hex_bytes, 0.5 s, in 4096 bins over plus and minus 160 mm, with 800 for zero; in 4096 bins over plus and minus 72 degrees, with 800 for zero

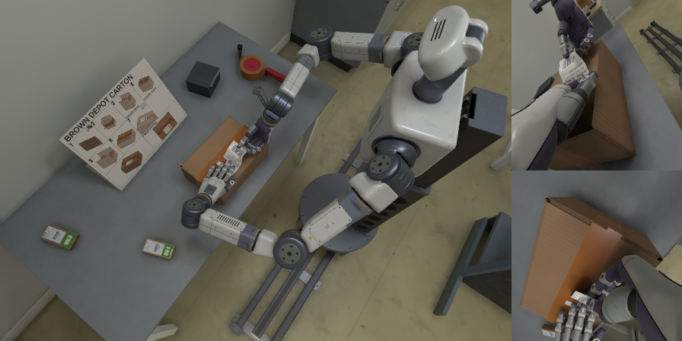R -24 1074 563, -74 30 -59, 19 95 25, 0, tips 15 40 124, 21 51 125, 4 52 125, -13 47 122, -27 49 109. L -95 1154 412, 9 97 24, -38 25 -89, 32, tips 56 -104 74, 26 -145 95, 4 -157 98, -17 -146 97, -40 -123 85. Base. Camera 1227, 3 92 40, 100 -3 0

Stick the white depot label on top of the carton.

8018007FB800800800FFF7F277083180D8708287FE82A8137FF8148017FF80D8007FD7FF7F9800800800D1F8008008008057F67E180082682A7F07F87D3800800800800800800
